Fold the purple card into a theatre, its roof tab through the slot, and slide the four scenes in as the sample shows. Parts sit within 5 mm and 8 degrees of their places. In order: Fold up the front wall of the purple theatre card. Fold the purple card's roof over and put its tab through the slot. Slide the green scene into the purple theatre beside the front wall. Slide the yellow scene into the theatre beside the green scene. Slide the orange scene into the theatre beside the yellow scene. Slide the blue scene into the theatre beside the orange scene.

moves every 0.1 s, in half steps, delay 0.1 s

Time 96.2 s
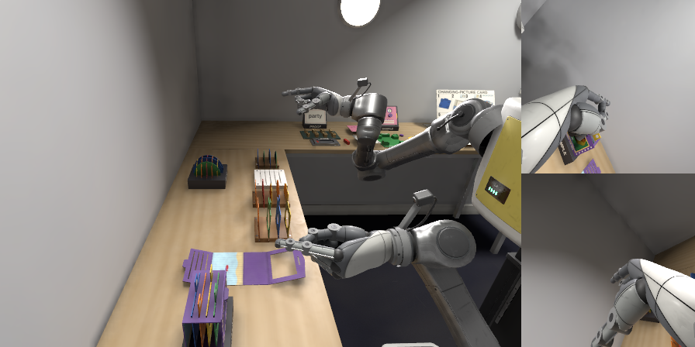C527 R522556461409520464460479589073t509490633i516612634m507547580r489543572e609618504 L520581356422502563562485577000t527415603i531386634m506457571r490460564e615639298

R477630303556428458500e479466517
R507650315555426457500e482466519
R532660339551428459500e485464523
R551658373544434462500e487466523
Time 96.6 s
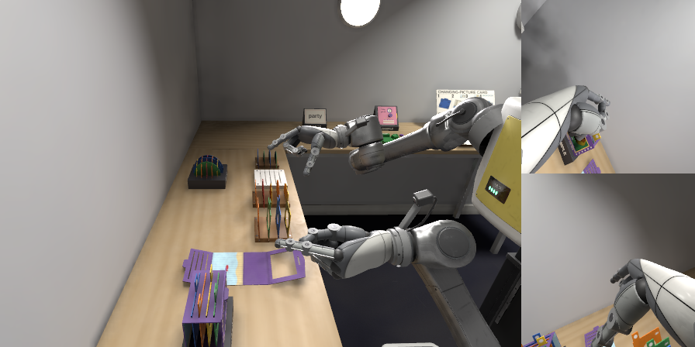C527 R523588421446562443416470546073t509490633i516612634m507547580r489543572e604612507 L520581356422502563562485577000t527415603i531386634m506457570r490460564e615638298

R559640407537444467500e490470519
R557612439528456473500e491472518
R543576464519470482500e494478516
R525538483509482489500
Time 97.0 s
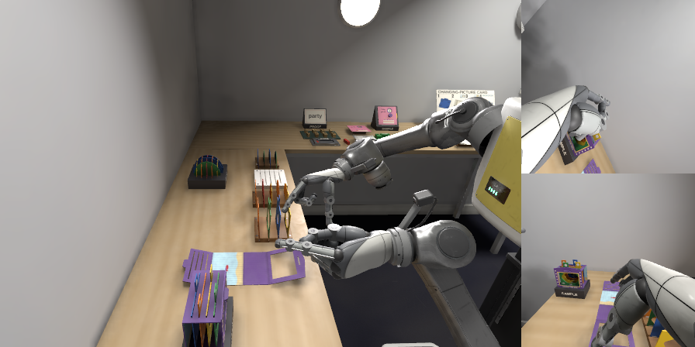C527 R534613408476581446403480513073t509490633i516612634m507547580r489543572e603608509 L520581356422502563562485577000t527415603i531386634m506457570r490460564e615639298

hold
hold
hold
hold
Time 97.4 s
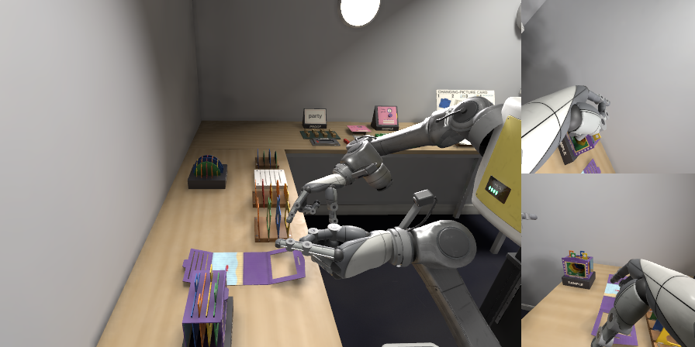C527 R536616406481582447402483508073t509490633i516612634m507547580r489543572e603606510 L520581356422502563562485577000t527415603i531386634m506457570r490460564e615638298

hold
hold
R504498498
R504496498
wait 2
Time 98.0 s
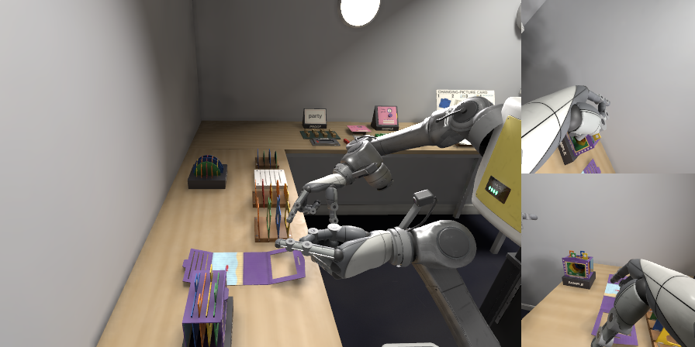C527 R537615406481582447402483508073t509490633i516612634m507547580r489543572e602606510 L520581356422502563562485577000t527415603i531386634m506457570r490460564e615638298

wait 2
R503506499t501505501i500491502 L503502502498502499500
R503518499t501508501i500488502 L504508505494506498500
R501534498t502511500i500486501 L503516509491512496500
R502548497t502511500i500489500 L503524514487518494500
